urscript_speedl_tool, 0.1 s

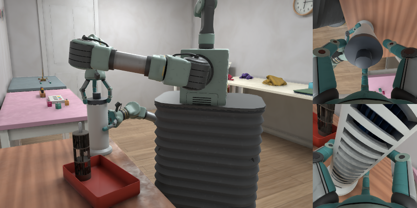R -284 361 1154, -69 14 -71, -72 0 69, 89, tips 0 -75 144, 33 24 146, -34 25 146. L -270 231 1139, 0 100 0, -67 0 -75, 96, tips 0 56 146, 49 -28 146, -48 -28 146. Base. Camera 1224, 0 22 98, 100 0 0

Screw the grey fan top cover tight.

speedl(in_tool([0.000, 0.000, 0.000, 0.00, 0.00, 0.00]), a=5) # right
rq_move(122) # right
set_thumb([0.000, 0.010, 0.000]) # right
set_index([-0.010, -0.002, -0.004]) # right
set_middle([0.000, 0.000, 0.000]) # right
speedl(in_tool([0.000, 0.000, 0.000, 0.00, 0.00, 0.05]), a=5) # left
rq_move(96) # left
set_thumb([0.000, 0.000, 0.000]) # left
set_index([-0.017, 0.011, 0.000]) # left
set_middle([0.020, 0.013, 0.000]) # left
set_base([0.000, 0.000, 0.00])
